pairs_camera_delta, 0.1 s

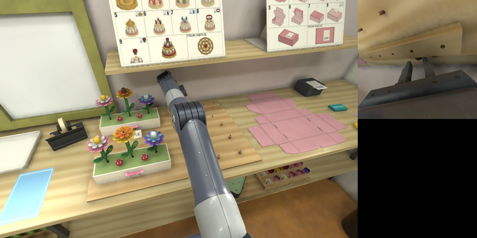R 16 -93 982, 35 41 85, -91 37 20, 30. Base. Head -14 41. Camera 634, 0 -75 -66

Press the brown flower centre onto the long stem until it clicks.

position x=+0 y=+8 z=+12 rotation rx=-1.3 ry=+0.1 rz=-0.1 | base forward=+0 left=+0 turn_left=+0.0
